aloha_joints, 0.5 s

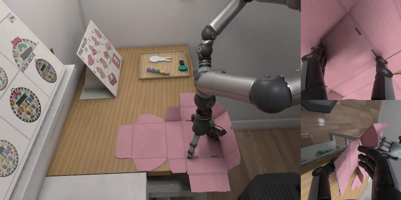R joints 75 65 -109 100 -30 25 35, 472 -206 51, 5 72 -69, -5 69 72, 36, tips 0 -28 145, 23 26 146, 0 26 146, -23 26 147. L joints 83 15 -108 81 -68 -4 20, 531 63 17, 0 -1 -100, 72 69 -1, 126, tips 0 76 145, 23 -74 147, 0 -74 147, -23 -74 147. Torso joints 770. Base. Camera 700 901 890, 2 -80 -60, -100 1 -6
[1.441, 0.266, -1.891, 1.414, -1.195, -0.065, 0.348, 1.00, 0.000, 0.076, 0.145, 0.023, -0.074, 0.147, 0.000, -0.074, 0.147, -0.023, -0.074, 0.147, 1.306, 1.129, -1.904, 1.752, -0.519, 0.428, 0.616, 0.29, 0.000, -0.028, 0.145, 0.023, 0.026, 0.146, 0.000, 0.026, 0.146, -0.023, 0.026, 0.147, 0.770, 0.000, 0.000, 0.000]

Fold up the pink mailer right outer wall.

[1.417, 0.253, -1.908, 1.382, -1.173, -0.081, 0.340, 0.93, 0.000, 0.071, 0.146, 0.023, -0.068, 0.149, 0.000, -0.068, 0.149, -0.023, -0.068, 0.149, 1.422, 1.010, -1.804, 1.854, -0.678, 0.344, 0.874, 0.29, 0.000, -0.027, 0.145, 0.023, 0.025, 0.146, 0.000, 0.026, 0.146, -0.023, 0.026, 0.147, 0.770, 0.000, 0.000, 0.000]
